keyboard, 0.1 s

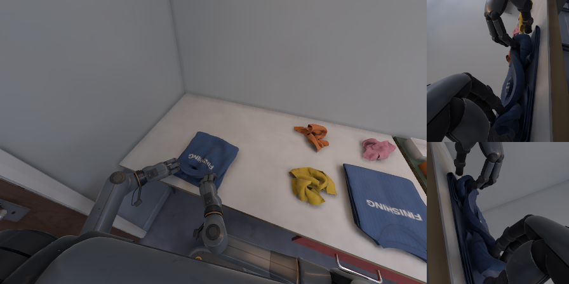R -6 607 281, 27 67 69, -47 -54 70, 30, tips 17 24 123, 26 70 125, 6 70 124, -15 70 121. L -194 605 362, 27 67 69, -89 45 -10, 30, tips 17 -23 124, 26 -70 125, 6 -70 124, -15 -70 121. Base. Head 11 49. Camera 1451, 0 75 66, 100 0 0

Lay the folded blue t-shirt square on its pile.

R> r2 s1 L> a1 r2 s2 x1
